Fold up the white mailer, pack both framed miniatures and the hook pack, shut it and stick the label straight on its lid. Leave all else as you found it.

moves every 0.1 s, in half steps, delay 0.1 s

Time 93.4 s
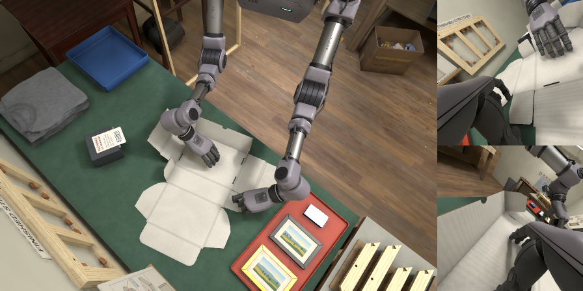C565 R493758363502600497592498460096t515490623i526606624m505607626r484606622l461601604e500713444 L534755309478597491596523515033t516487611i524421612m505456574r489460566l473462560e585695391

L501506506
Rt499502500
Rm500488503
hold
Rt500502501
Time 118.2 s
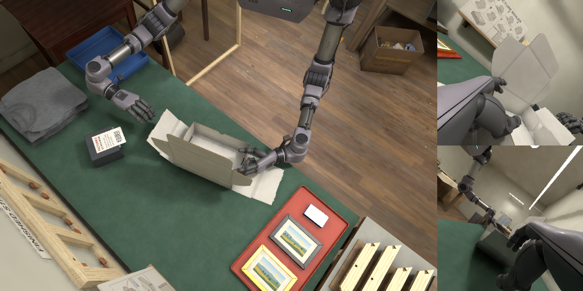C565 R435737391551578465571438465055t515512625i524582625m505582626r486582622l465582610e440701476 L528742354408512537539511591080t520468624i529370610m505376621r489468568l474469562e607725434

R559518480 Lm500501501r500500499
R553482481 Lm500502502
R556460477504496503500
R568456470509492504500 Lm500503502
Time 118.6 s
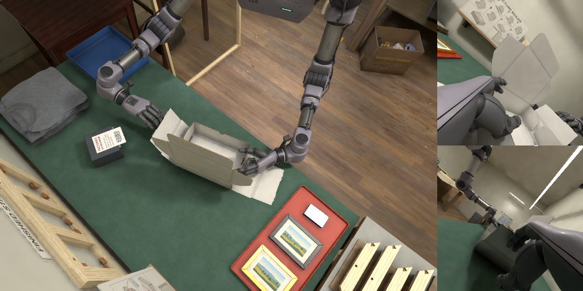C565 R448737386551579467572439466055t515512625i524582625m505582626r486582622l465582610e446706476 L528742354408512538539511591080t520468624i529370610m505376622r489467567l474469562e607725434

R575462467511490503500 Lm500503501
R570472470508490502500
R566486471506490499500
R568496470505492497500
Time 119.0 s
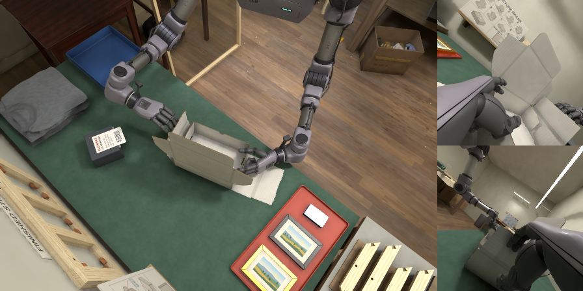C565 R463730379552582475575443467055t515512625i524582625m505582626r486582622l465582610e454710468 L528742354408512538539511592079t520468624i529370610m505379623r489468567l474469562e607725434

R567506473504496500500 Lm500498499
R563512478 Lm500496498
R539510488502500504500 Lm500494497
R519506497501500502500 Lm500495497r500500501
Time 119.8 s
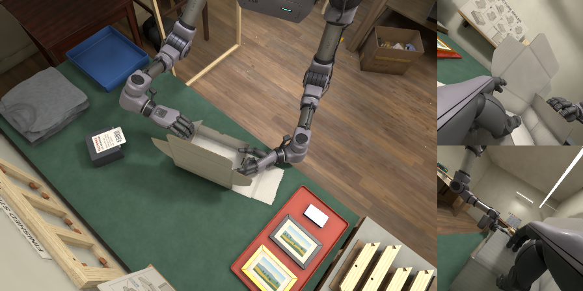C565 R475732374551583478576444467054t515512625i524580625m505581625r486582622l465582610e463713463 L528742354408512538539511591081t520468624i529370610m505374620r489468568l474469562e607725434

R504504503
R516516496504500507500
R531530490508500514500i500504500
R535542488509500520500
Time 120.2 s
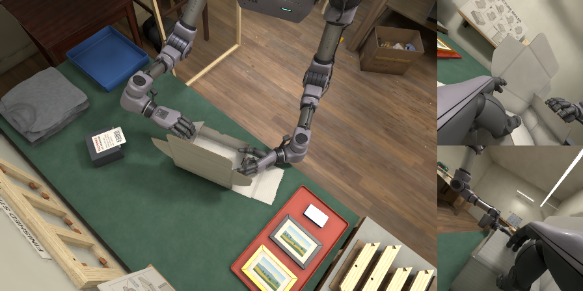C565 R477735373548586480579448466055t515512625i524582626m505582625r486582622l465582610e467714461 L528742354408512537539511592081t520468624i529370610m505374620r489468568l474469562e607725434

R526546493510500522500
R512542498510500524500i500500499
R505538502512500527500i500498500
R502534504512500527500i500498500
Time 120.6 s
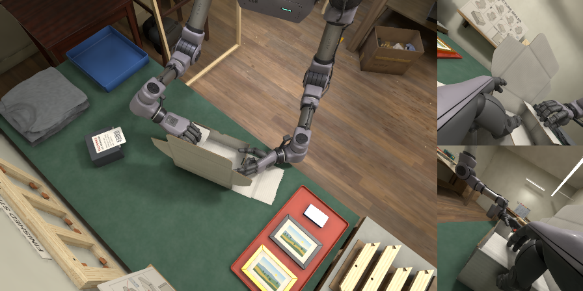C565 R480742372535592485585462464056t515511625i524583625m505582625r486582622l465582610e474716458 L528742354408512537539511592081t520468624i529370610m505374620r489468568l474469562e607726434

R498530505511500526500
R498520505507500517500
R500510504504500507500
Rm500499501
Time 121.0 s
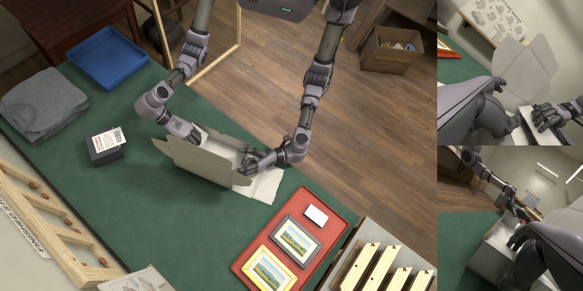C565 R479747372521597491589477462056t515511625i524582626m505583625r486582622l465582610e480716455 L528742354408512537539511592081t520468624i529370610m505374619r489468568l474469562e607726434

Ri500499500
Rm500498500
hold
R500504504499500503500t500501500r500498500l500499500
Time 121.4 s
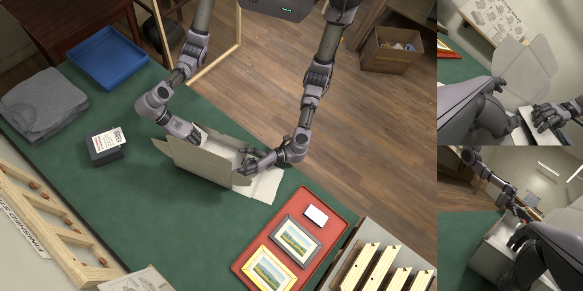C565 R479747372521597491590477462056t515511625i524582626m505582626r486582622l465582610e480716454 L528742354408512537539511591081t520468624i529370610m505374619r489468568l474469562e607726434

R496508500496500509500t500505500m500499500r500495500l501496500
R491512496491500516500i500501500l501496500
R489514492487500523500t500505500i500500499r500495500l501496500
R489516492486498525500t500504500i500500499r500495500l501496500
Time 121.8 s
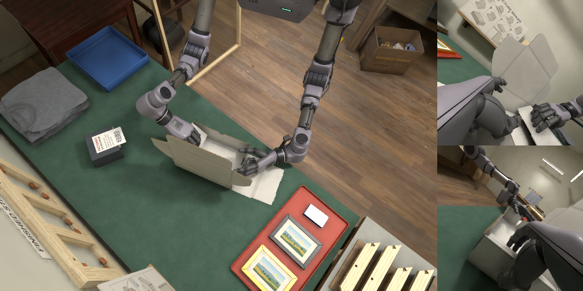C565 R477749370511598485592484463052t515516625i524584625m505583626r487577622l465578610e483717455 L528742354408512537539511591081t520468624i529370610m505374619r489468568l474469562e607725434

R489516492485498524500t500504500i500499500r500499500l501496500
R487516493485500524500t500504500r500501500l501496500
R487516493485500524500t500504500i500499501l501496500
R490514494487500523500t500504500l501496500
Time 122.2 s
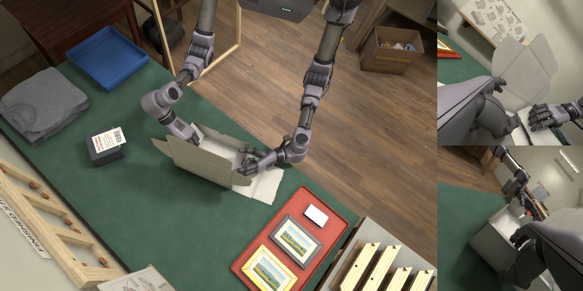C565 R474751368497597476593494465048t515520625i524585625m505582626r487577622l466573610e487718456 L528742354408512537539511591081t520468624i529370610m505374619r489468568l474469562e607725434

R494510497t500504500i500499500l501495500
R496506502498500505500t500504500i500500499l501495500
Rt500504500i500501500l501495500
Rt500504500i500500501l501495500
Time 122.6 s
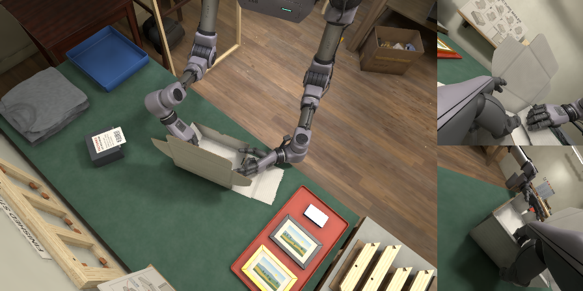C565 R473752367490595471594500466044t515526625i524587625m505583626r487577622l468567610e490719456 L528742354408512537539511591081t520468624i529370610m505374619r489468568l474469562e607725434

Rt500504500i500499501l501495500
Rt500504500i500499500
Rt500504500i500502500l500500499
Rt500503500
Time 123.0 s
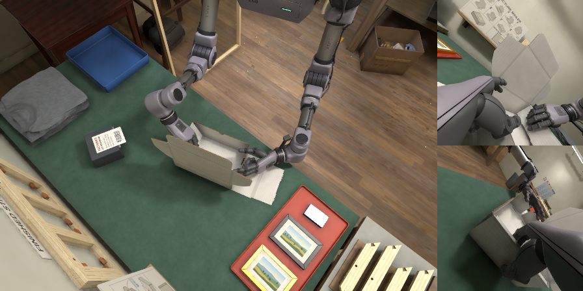C565 R473752367490595471594500466039t515531625i524587626m505582626r487577622l468564610e490719456 L528742354408512537539511591081t520468624i529370610m505374619r489468568l474469562e607725434

R498506505t500503500i500501500
R497506506t500504500i500501500l500501500
R495508507i500502500
R492508506t500504500m500499500l500501500
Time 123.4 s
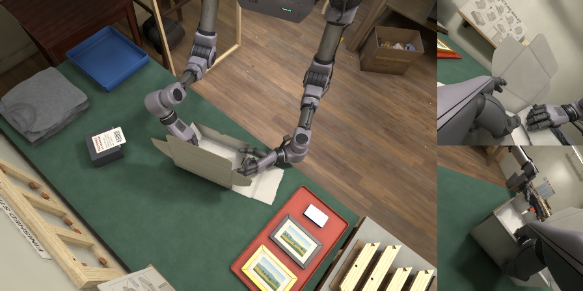C565 R473753367490595471594500466036t515535625i524589626m505583626r487577622l468566609e490719456 L528742354408512537539511591081t520468624i529370610m505374619r489468568l474469562e607725434

Rt500504500
R495506507t500504500i500501500l500501500
R495508507t500504500i500501500
R493508508499500498500t500504500i500502500
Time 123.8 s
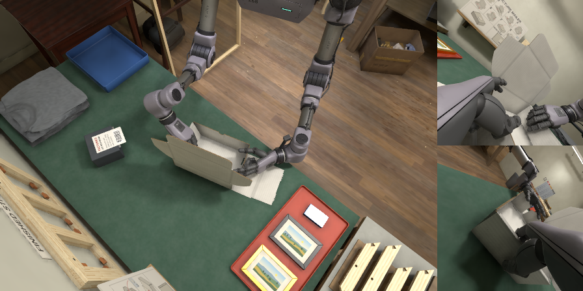C565 R472753367490595471594500466032t515539625i524591626m505583626r486578622l467568609e489719457 L528742354408512537539511591081t520468624i529370610m505374619r489468568l474469562e607725434

R495506507498500492500t500504499i500501500r500503500l499505501
R495502507497500486500t501516493i499492500m500495499r500504500l497513500
R496502505495502482500t504529485i499483500m500491498
R497500504492502481500t505533481i499480499m500487497r500501500
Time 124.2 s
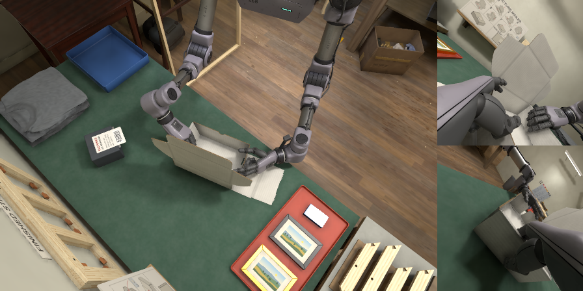C565 R470754368497595468594491466022t515547622i524585626m505583625r486581622l465580609e484720459 L528742354408512537539511591081t520468624i529370610m505374619r489468568l474469562e607726434

R500498504492500481500t505526485i499487499m500487497r500497499
R502498504493500483500t506527484i499486499m500485497r500494499
R504500503496500488500i499485499
Ri499487499r500496500
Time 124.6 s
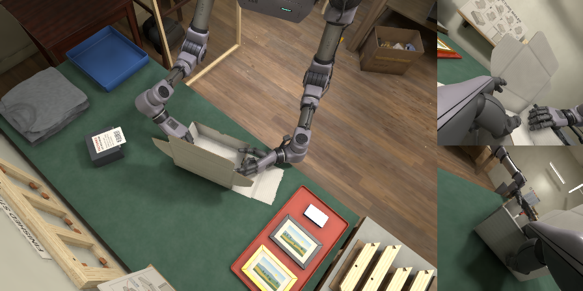C565 R470754368507593464592480466016t514549621i524581626m505580625r486580621l465582609e479719462 L528742354408512537539511591081t520468624i529370610m505374619r489468568l474469562e607725434

Rr500501500
hold
hold
R505500502503498505500r500498500
R505502502505498513500
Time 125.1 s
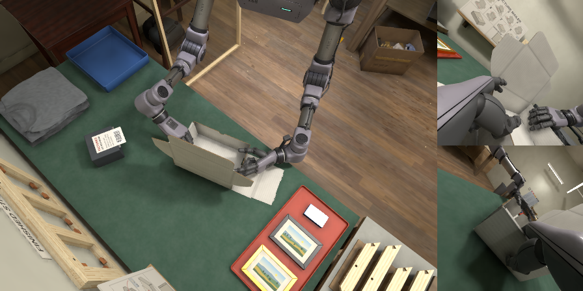C565 R470754368507593465592480466016t514549621i524580626m505579625r486581622l465582609e479719462 L528742354408512538539511591081t520468624i529370610m505374619r489468568l474469562e607725434

R504502503507500517500t507529485i499487498m500485496r500495499l500496501
R502502504507500517500
R502502504507500517500t507529484i499486497m500485496r500495500
R502502504507500517500
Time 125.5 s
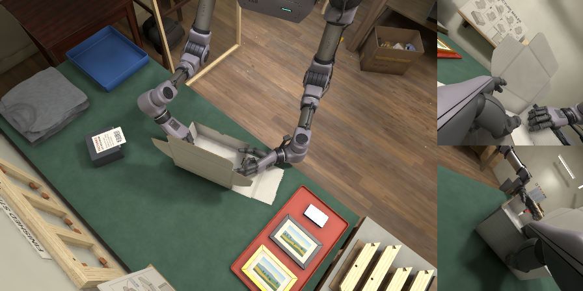C565 R469754368496595469594493466012t515551622i523579626m505578625r486577621l465578610e484719459 L528742354408512538539511591081t520468624i529370610m505374619r489468568l474469562e607725434

R502502504503500505500t506528484i499487498m500486497r500496500l499501500
R500500504496500493500
R500500504493500483500t506528484r500497500
R502498504492500481500t506526486i499490498m500487497r500495499
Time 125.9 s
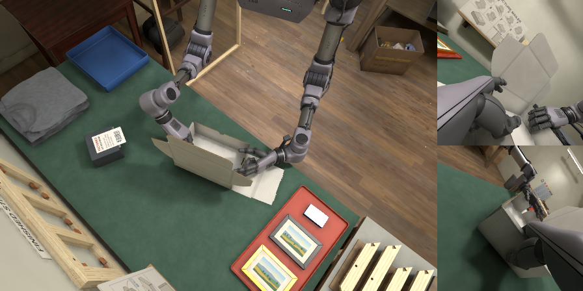C565 R469754368494595469594495466004t515555621i523574625m505573624r487574621l465579610e484719459 L528742354408512538539511591081t520468624i529370610m505374619r489468568l474469562e607725434

R502496504492500481500t506523488i500492498m500489497r500496499
R500496504492500481500t507529484i500491499m500489497r500496499
R497498504494498485500t507531482i500493499
R497498504
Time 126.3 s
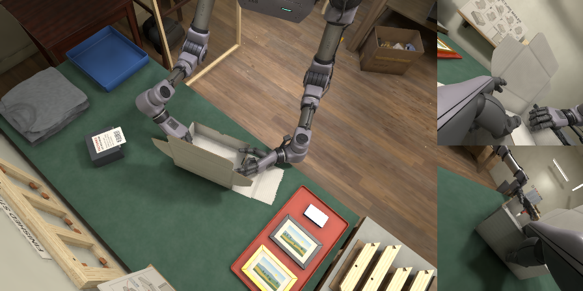C565 R469754368505594465592483465004t515552623i523572624m505571625r487572621l465579610e479719462 L528742354408512538539511591081t520468624i529370610m505374619r489468568l474469562e607726434

Rt508532481i500493499
hold
R500498504494498494500 Lm500504504r500500499
R500498504486500499500 L502512508m500506505
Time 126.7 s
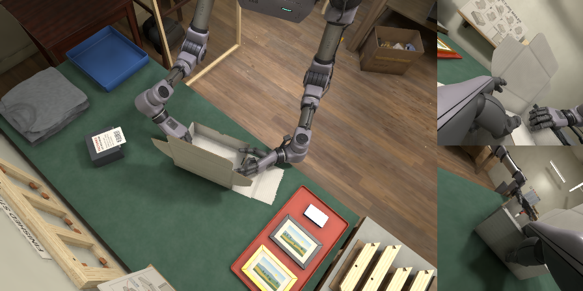C565 R469754368505594465592482465004t515552623i523572624m505571625r487572621l465579610e479720462 L528742354408512537539511591081t520468624i529370610m505374619r489468568l474469562e607726434

R502500504477502503500 L502508508m500507505r500500498
R505500504472502506500 L502504508t495502500m500509505r500500499
R506502503471502509500 L502502508t496499500m500509504r500500501
R507504501469502510500 L504500507t497496500m500507502
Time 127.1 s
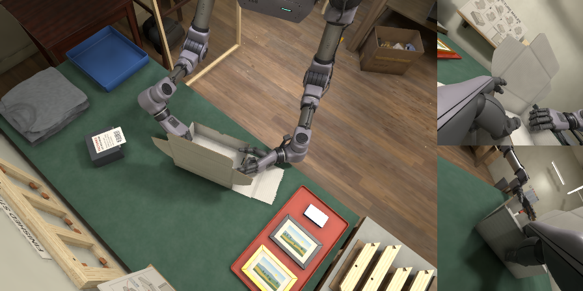C565 R469754368500590456592483465004t517552623i523571624m505571625r487573621l465579610e481722467 L528741354408512538539511591081t517470624i529370610m505378624r489468566l474469562e607726434

R507508501471502509500t504531481i500495499r500496499 L505496504
R504512503478502505500 L506486503
R501516502 L506478503t500497500m500489494
R502520499t504530483i500495500r500494499 L509474504t500496500
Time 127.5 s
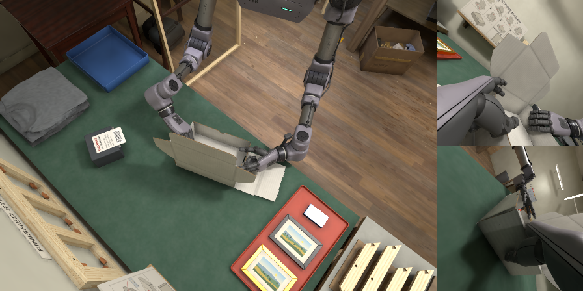C565 R470754368492581442592484464004t516553623i523572624m505573625r487575622l465579610e485724474 L529739355408512537539510592074t515466624i529370610m505384625r489468567l474469562e609726436

R501524502t504528484i500494500m500487495r500494498 L511472503t500495500m500488494
R501526502496498500500 L514470504m500498499
R503530501t505531481i499490498m500489497r500494499 L514474504m500503502
R503532501 L509484504
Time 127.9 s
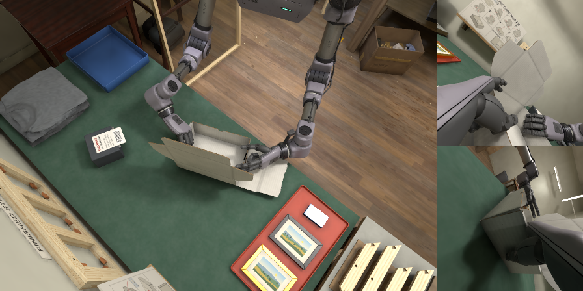C565 R470755367494581441592482466004t515554622i523573625m505573625r487575621l465579610e484724474 L531733356408511537539510592075t515462624i529370610m505372619r489468567l474469562e611726438

Lm500503502
hold
hold
hold
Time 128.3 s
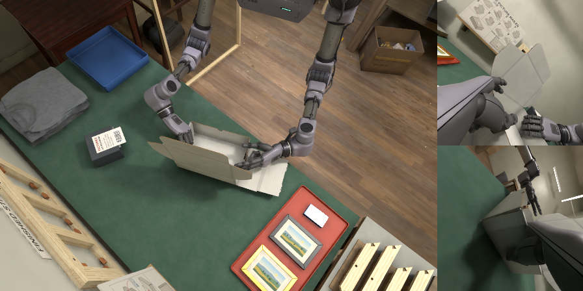C565 R469755368494581441592482466003t515555622i523573625m505574625r487576622l465579610e484724474 L531732356408511537539510592073t515461624i529370610m505376622r489468567l474469562e611726438

hold
L505498497
L506496494
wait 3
Rt505524487i500494499m500490497r500496499l500501500
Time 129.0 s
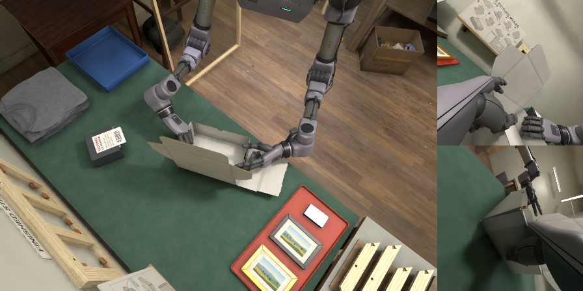C565 R469755368494581441592482466003t515555622i523573625m505574625r487576622l465579610e484724474 L532731355408511537539510592073t515461624i529370610m505376622r489468567l474469562e612726437

R507532501t503516492i500498500m500493498r500497499
Rt502511495i500501500m500494499l499502500
R505534502t502508496i500502500m500495499r500498500
R505536502t502506497i500503500m500496499r500499500l499502500
Rt502505498i500504500
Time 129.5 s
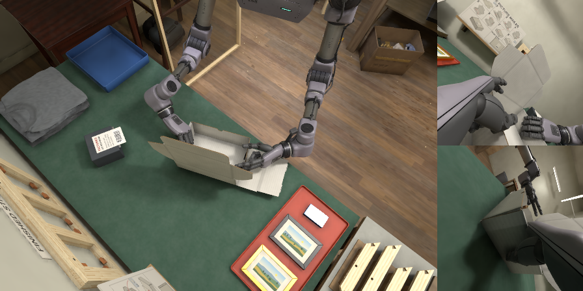C565 R470755367494581441592481466006t515553622i523575625m505574625r487576622l465581610e484724474 L532731355408511537539510592073t515461624i529370610m505376622r489468567l474469562e612726437

R504538503t501504498m500497499l500502500
R504538503t501503499i500503500
Rm500498500l500502500
R502538504t501503499
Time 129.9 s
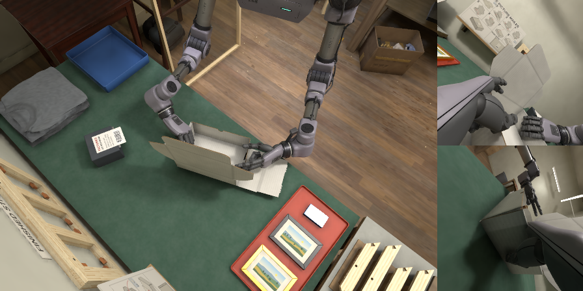C565 R470756367495581441592481466010t514551623i523579625m505573625r487576622l464584610e484724474 L532731355408511537539510592073t515461624i529370610m505376622r489468567l474469562e612726437

Rl500502500
Rt501503499i500501500
Rl500501500
R502532504498502508500l500501500
